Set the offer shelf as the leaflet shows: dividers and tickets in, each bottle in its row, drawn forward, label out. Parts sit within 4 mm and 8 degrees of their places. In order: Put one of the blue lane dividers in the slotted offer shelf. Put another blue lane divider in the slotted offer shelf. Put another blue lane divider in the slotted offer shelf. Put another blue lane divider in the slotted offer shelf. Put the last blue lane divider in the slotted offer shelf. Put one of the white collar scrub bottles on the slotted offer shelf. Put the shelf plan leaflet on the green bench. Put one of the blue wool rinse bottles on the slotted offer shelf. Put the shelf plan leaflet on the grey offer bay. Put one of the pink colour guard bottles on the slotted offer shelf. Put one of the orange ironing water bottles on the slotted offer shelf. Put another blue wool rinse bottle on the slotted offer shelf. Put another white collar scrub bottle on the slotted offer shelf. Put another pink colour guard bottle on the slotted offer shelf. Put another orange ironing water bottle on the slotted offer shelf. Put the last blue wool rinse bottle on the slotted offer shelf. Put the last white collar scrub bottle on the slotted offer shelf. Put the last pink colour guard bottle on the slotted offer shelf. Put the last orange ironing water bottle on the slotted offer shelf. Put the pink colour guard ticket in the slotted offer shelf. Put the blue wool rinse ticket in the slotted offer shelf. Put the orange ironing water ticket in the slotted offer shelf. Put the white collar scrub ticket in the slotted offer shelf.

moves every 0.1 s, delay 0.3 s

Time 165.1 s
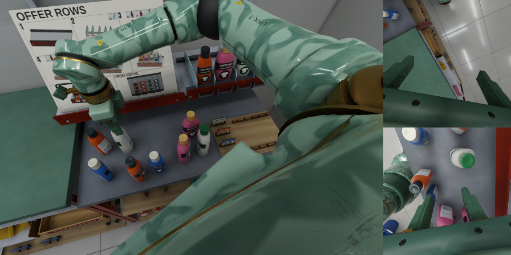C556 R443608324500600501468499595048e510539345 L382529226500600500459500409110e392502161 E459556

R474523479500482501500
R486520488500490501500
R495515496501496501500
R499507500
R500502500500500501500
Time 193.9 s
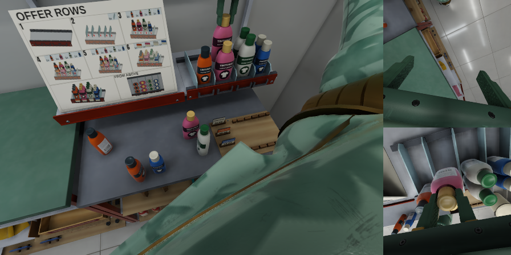C556 R528569401501600502597498524029e576520345 L382529226500600500459500409110e392502161 E459556

R500517499e501504500
R500512499e499501501
R501508498
hold
R501501499
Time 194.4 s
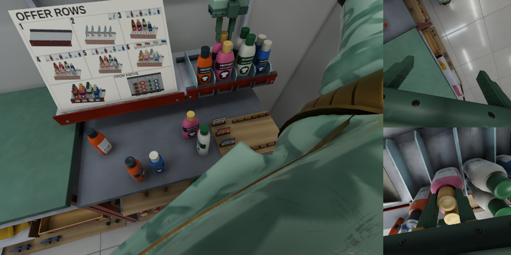C556 R528583399501600501597499524029e577525346 L382529226500600500460500409110e392502161 E459556

hold
hold
R500499500500500500500
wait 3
R501500500500500500513
hold
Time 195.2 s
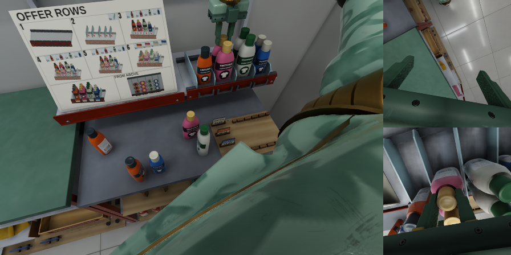C556 R528584399500600501597499524029e577525346 L382529226500600500459500409110e392502161 E459556

hold
hold
R500495499
R500484499
R499476499
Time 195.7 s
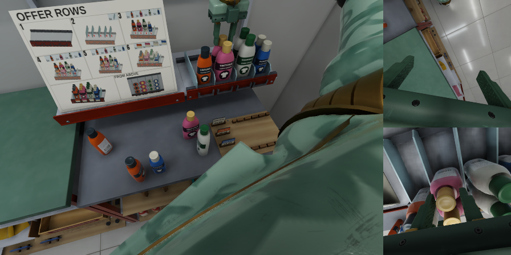C556 R528584399500600501597499524042e577525346 L382529226500600500459500409110e392502161 E459556

R497474496500499500500
R494478490500497500500
R488488481500494500500
R481499470500491500506
R474508460500487499500
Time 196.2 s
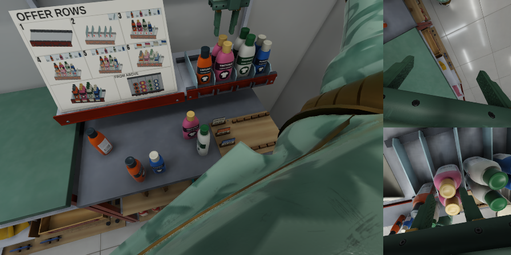C556 R527573397500600501596500526042e578522345 L382529226500600500459500409110e392502161 E459556

R469512453499484499500
R466515450499483500500
R465517451499482501500
R465520453499481501500e483499507
R463523454499481500500
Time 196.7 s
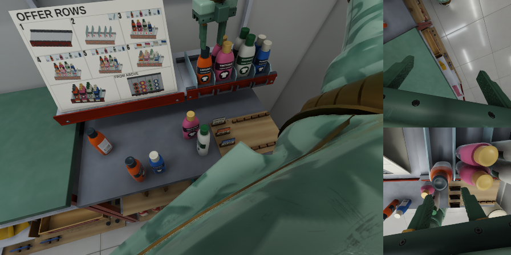C556 R512577376501600502587498550048e578523345 L382529226500600500459500409110e392502161 E459556

R462525454500481500500
R462525456500481501500
R462525456499481501500
R462525455499480501500
R462525456499480501500
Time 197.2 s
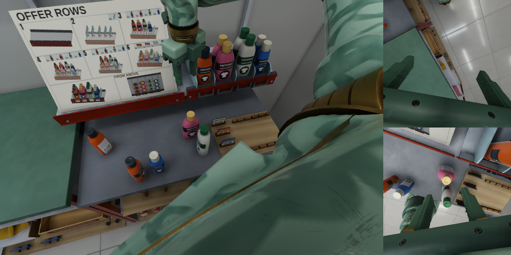C556 R494588353501600502567498575048e567523349 L382529226500600500459500409110e392502161 E459556

R462525456499481501500
R462526456500481501500e445510498
R461527456500481501500
R461527456499481501500
R464525458499482501500
